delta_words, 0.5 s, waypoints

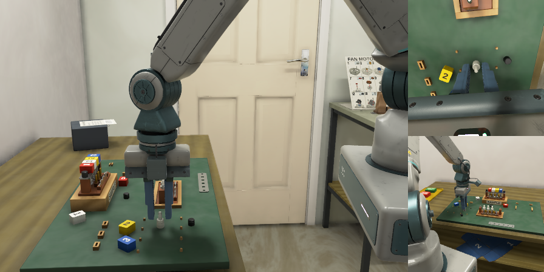R -82 309 657, 0 100 0, 100 0 5, 20. Base. Camera 354, 0 25 97, 100 0 0

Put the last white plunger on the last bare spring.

R left 1 tipnear 1 close 13 B500500500
